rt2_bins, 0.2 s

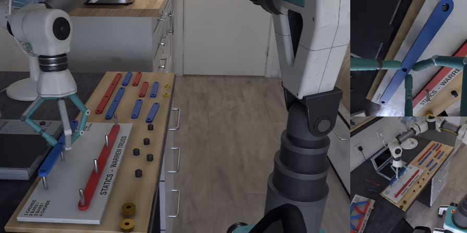R 610 -13 43, 1 11 -99, -97 25 2, 20, tips 0 -21 167, 11 8 168, -14 8 166. Base. Camera 495 778 513, -16 -88 -44, -98 18 0

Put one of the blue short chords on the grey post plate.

0 128 128 126 128 128 128 247 128 128 128 128 128 128 128 128 128 128 128 128
